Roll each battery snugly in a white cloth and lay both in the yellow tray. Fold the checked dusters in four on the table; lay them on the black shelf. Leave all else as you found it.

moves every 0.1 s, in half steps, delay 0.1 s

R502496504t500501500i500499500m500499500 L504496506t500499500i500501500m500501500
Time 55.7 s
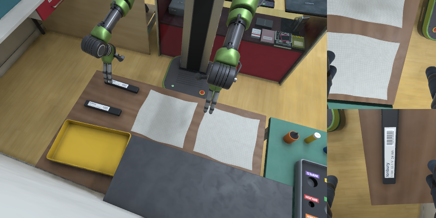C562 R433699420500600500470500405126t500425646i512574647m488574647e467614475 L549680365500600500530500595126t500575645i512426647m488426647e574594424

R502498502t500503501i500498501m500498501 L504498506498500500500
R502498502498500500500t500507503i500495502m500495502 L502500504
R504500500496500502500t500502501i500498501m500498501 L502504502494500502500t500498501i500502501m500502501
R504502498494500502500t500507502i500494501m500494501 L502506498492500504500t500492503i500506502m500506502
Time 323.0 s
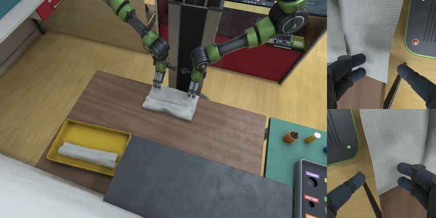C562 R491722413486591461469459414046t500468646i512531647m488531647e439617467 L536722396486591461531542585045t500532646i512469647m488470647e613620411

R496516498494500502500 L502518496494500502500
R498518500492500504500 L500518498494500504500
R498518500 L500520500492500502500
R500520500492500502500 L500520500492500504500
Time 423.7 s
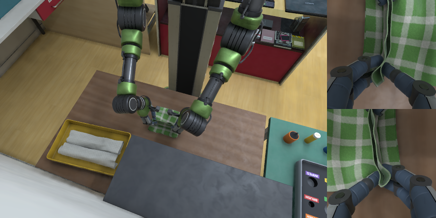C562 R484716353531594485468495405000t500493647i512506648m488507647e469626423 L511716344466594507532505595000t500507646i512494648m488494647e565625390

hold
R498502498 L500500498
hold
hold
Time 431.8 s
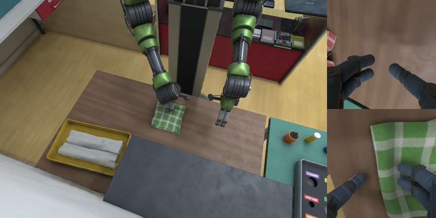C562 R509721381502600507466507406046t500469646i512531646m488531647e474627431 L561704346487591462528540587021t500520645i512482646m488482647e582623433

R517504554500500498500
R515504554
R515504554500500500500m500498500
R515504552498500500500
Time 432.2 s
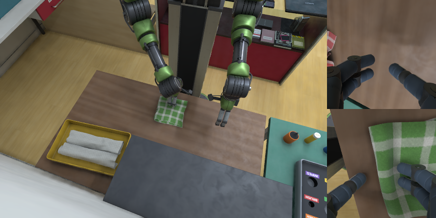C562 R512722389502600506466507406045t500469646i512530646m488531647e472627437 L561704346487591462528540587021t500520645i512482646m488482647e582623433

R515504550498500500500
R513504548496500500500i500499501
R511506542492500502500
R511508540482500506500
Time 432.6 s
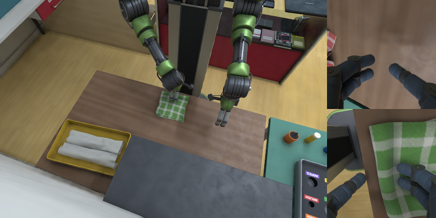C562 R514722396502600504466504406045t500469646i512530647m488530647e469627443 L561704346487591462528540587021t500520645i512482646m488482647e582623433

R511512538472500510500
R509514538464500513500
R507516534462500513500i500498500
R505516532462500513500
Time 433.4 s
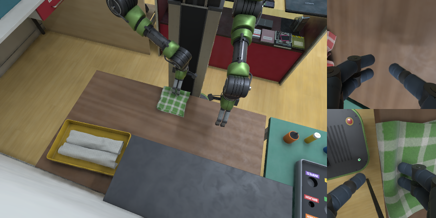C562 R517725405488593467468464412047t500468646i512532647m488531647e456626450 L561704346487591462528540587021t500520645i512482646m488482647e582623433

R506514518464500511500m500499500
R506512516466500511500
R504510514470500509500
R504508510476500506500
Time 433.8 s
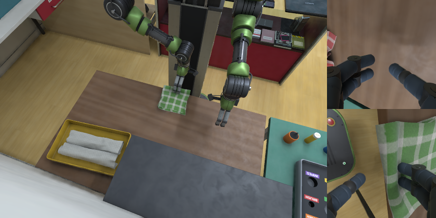C562 R518727407481584449471445421047t500468646i512531647m488532647e453626446 L561704346487591462528540587021t500520645i512482646m488482647e582623433

R502506506484500504500
R502504504490500502500
Ri500499500
hold
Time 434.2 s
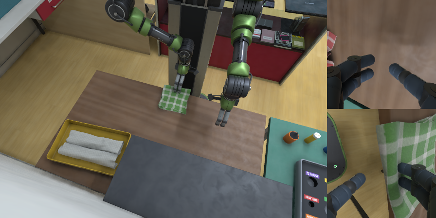C562 R518728408479578441473437427047t500468646i512531646m488532647e454626443 L561704346487591462528540587021t500520645i512482646m488482647e582623433

Rm500499499
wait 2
R498496500t500499500i500499500
R496492500500500502500t500498500i500501500m500501500
R494488498
R494486496502498502500t500498500i500503500m500502501
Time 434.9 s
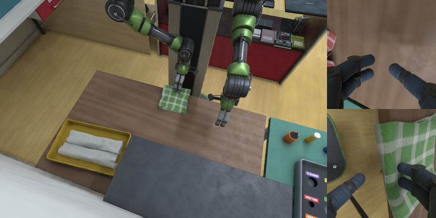C562 R518727408479578441473437427047t500467646i512531647m488531646e454626443 L561704346487591462528540587021t500520645i512482646m488482647e582623433

R494488492
R492492486t500498500i500503500m500502500
R492496480
R492498476
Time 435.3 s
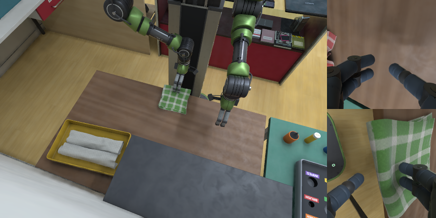C562 R517725406479578441474437426051t500465646i512533647m488533647e453626444 L561704346487591462528540587021t500520645i512482646m488482647e582623433

R492500472m500501500
R492500472t500501500i500499500m500499500
R494498478t500504499i500497500m500497500
R496498484t500503500
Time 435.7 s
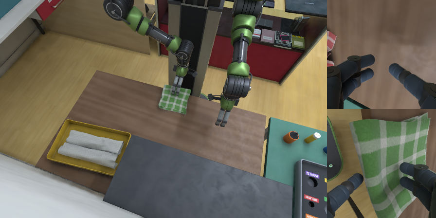C562 R515725402479578441474438426053t500465646i512534646m488534646e453626446 L561704346487591462528540587021t500520645i512482646m488482647e582623433

R498496492t500504500i500497500m500497500
R498494496t500510498i500492499m500492499
R500494500t500502500i500498500m500499500
R500494502t500507498i500494499m500494499
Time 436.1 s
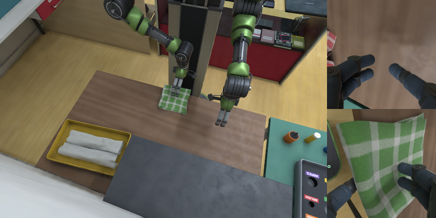C562 R515725400479578441474438426044t500470645i512530646m488530646e453625446 L561704346487591462528540587021t500520645i512482646m488482647e582623433

R502494504t500504500
R502494504
R502494506t500503500i500498500
R502494506t500504499i500497500m500498500
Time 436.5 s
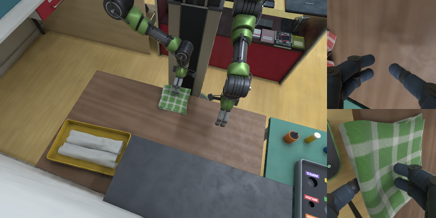C562 R515724400479578441474438426034t500474645i512525646m488525645e453625446 L561704346487591462528540587021t500520645i512482646m488482647e582623433

R502494506m500498500
R502494506t500503500i500497500m500497500
R502494506t500504500i500497500m500496500
R502494506t500504500i500496500m500496500
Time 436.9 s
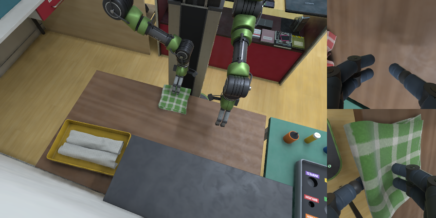C562 R515723401479578441474437426028t500478644i512522646m488523645e452625446 L561704346487591462528540587021t500520645i512482646m488482647e582623433

R502492506t500500501i500499501m500500501
R502492506t500502501i500497501m500498501
R502494506i500497501m500497501
R500496506t500503501i500496501m500492501
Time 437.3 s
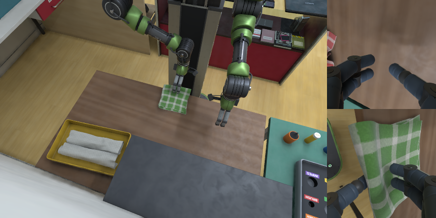C562 R516722402479578441474437426023t500480645i512520646m488521646e452625446 L561704346487591462528540587021t500520645i512482646m488482647e582623433

R500498506t500504501i500495500m500496500
Ri500494500m500495500
Rt500505500i500494500m500495500
Rt500505498i500496499m500495499
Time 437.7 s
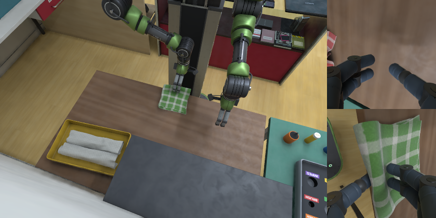C562 R516721403479578441474437426014t500484646i512515647m488515647e451625446 L561704346487591462528540587021t500520645i512482646m488482647e582623433

R500500502t500512494i500491496m500489496
Rt500519490i500485493m500484493
R502500504t500518491i500485493m500485493
Ri500487494
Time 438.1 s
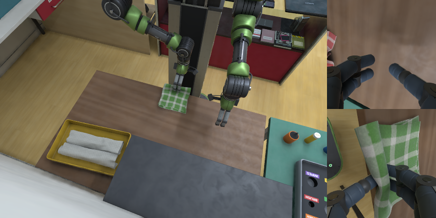C562 R516721403479578441474437426001t500491643i512509645m488509646e451625446 L561704346487591462528540587021t500520645i512482646m488482647e582623433

hold
hold
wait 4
R500488500498500500500
R500474498496500500500
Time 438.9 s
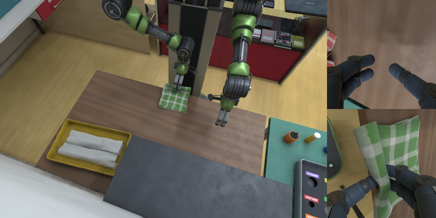C562 R516721403479578441474437426000t500491643i512508645m488509646e451625446 L561704346487591462528540587021t500520645i512482646m488482647e582623433

R498456494494502502500
R500440490492502502500
R500426484490502502500
R500416480488500502500
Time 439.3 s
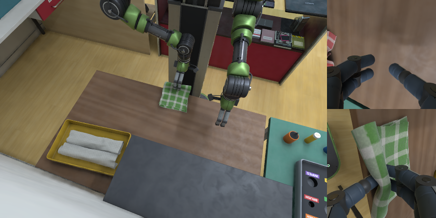C562 R516715402478576439474435428000t500491643i512508645m488509646e449625446 L561704346487591462528540587021t500520645i512482646m488482647e582623433

R498410476486500504500
R497408472484500506500
R495406468484500506500
R495408464484500506500
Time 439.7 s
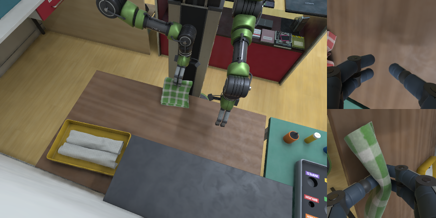C562 R516701399477572434475430433000t500491643i512508645m488509646e446624447 L561704346487591462528540587021t500520645i512482646m488482647e582623433

R495408460484500506500
R495410458482502506500
R493412454482502506500
R493412454482500506500
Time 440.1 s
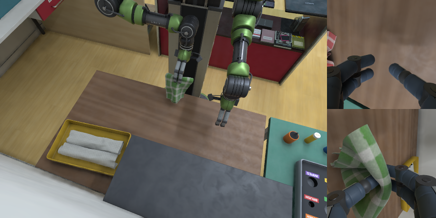C562 R515686392475565428478424439000t500491643i512508645m488509646e445623448 L561704346487591462528540587021t500520645i512482646m488482647e582623433

R493414452482500506500
R493414450482500506500
R493416448482500506500
R493418446482500506500
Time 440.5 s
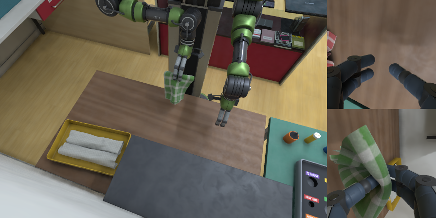C562 R514672384472557423480418447000t500492643i512508645m488510646e446623450 L561704346487591462528540587021t500520645i512482646m488482647e582623433

R493420446484500506500
R493422444484502506500
R495420442484502506500
R495420440482502506500
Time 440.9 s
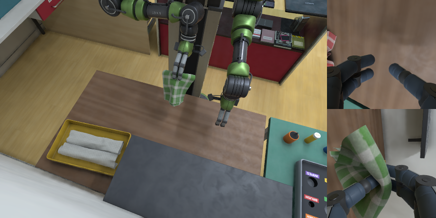C562 R512658375471549418483413454000t500492643i512508645m488510646e449624450 L561704346487591462528540587021t500520645i512482646m488482647e582623433

R495420440482500506500
R495420438482500506500
R495422434484500506500
R495424432484500506500
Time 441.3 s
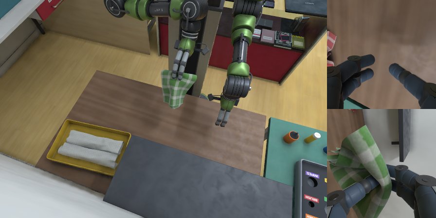C562 R512645364469540414486408462000t500492643i512508645m488510646e454625449 L561704346487591462528540587021t500520645i512482646m488482647e582623433

R495428430484500506500
R493432428486500506500
R491438426486500506500
R491444424488500504500
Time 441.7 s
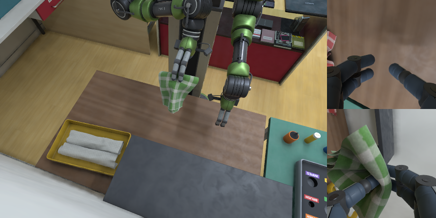C562 R511633353468532411489405470000t500492643i512508645m488510646e462627446 L561704346487591462528540587021t500520645i512482646m488482647e582623433

R491450422488500504500
R489454422490500504500
R487460420490500504500
R487462416492500502500
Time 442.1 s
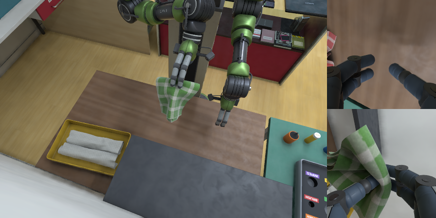C562 R509624340467526409491403476000t500492643i512508645m488510646e469627441 L561704346487591462528540587021t500520645i512482646m488482647e582623433

R484464412492500502500
R484466410492500502500
R482470408
R482472408494500502500
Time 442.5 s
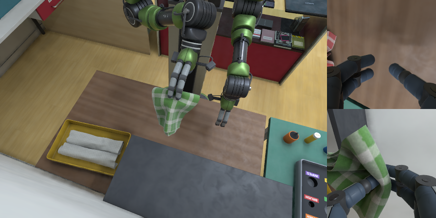C562 R507619325467521408493402480000t500492643i512508645m488510646e475627434 L561704346487591462528540587021t500520645i512482646m488482647e582623433

R480476412
R483482420496500502500
R485488436
R489492454
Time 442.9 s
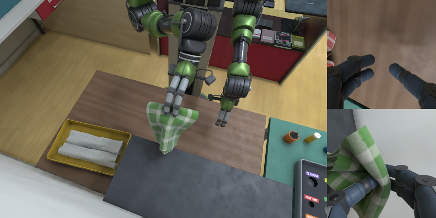C562 R504615310466518408494402483000t500492643i512508645m488510646e480625424 L561704346487591462528540587021t500520645i512482646m488482647e582623433

R494494474498500500500
hold
hold
hold
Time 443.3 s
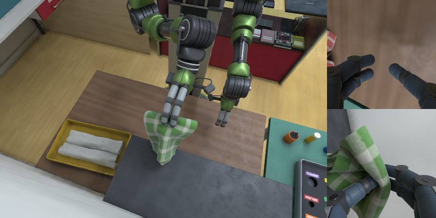C562 R503614304466517407494402484000t500492643i512508645m488510646e482624420 L561704346487591462528540587021t500520645i512482646m488482647e582623433

hold
R498498502
hold
R498498504
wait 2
R498496498502500498500
R496494492506500498500
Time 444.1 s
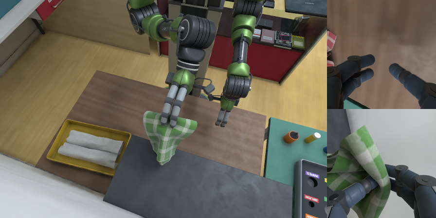C562 R502614304466517407494402484000t500492643i512508645m488510646e482624420 L561704346487591462528540587021t500520645i512482646m488482647e582623433

R492490482510500496500
R492488474516500494500
R487486464520500494500
R487486458524500492500
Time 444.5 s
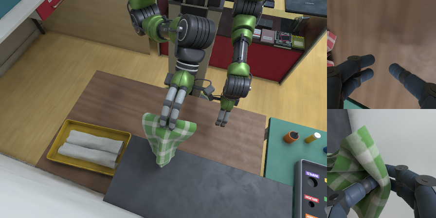C562 R502613301467522408492403479000t500492643i512508645m488510646e483623416 L561704346487591462528540587021t500520645i512482646m488482647e582623433

R485486456526500492500
R485486454528500490500
R483490454528500490500
R483492454526498490500
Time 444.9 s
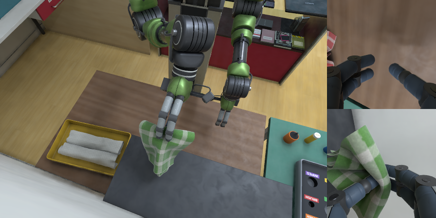C562 R499611294468537413487407466000t500492643i512508645m488510646e486619404 L561704346487591462528540587021t500520645i512482646m488482647e582623433

R483494454526500490500
R483496454526500490500
R485498454524500492500
R487498466518500494500
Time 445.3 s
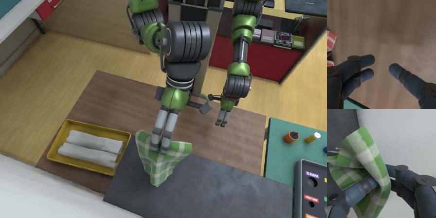C562 R497611286471551419482414452000t500492643i512508645m488510646e487613392 L561704346487591462528540587021t500520645i512482646m488482647e582623433

hold
hold
hold
hold
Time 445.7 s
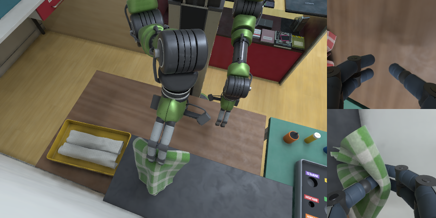C562 R496611281472558424480419445000t500492643i512508645m488510646e486609386 L561704346487592462528540587021t500520645i512482646m488482647e582623434

hold
hold
hold
hold
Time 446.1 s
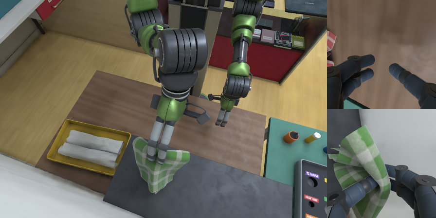C562 R496611281472558424480419445000t500492643i512508645m488510646e486608386 L561704346487591462528540587021t500520645i512482646m488482647e582623434

hold
hold
hold
hold
